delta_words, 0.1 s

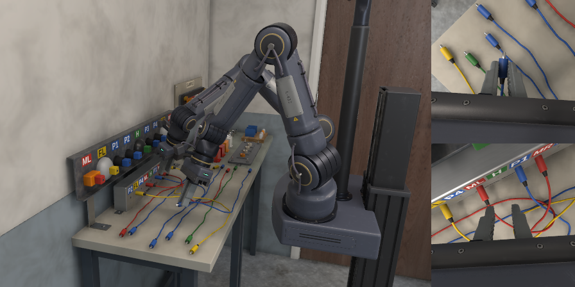R -171 470 1257, -33 91 25, 59 0 80, 24. L -79 473 1004, -36 91 -19, -46 0 89, 13. Base. Camera 571, 1 28 96, 100 -3 0

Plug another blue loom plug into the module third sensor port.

R right 21 up 5 away 44 cw 10 L left 21 up 4 away 32 cw 10 close 13 B500500500
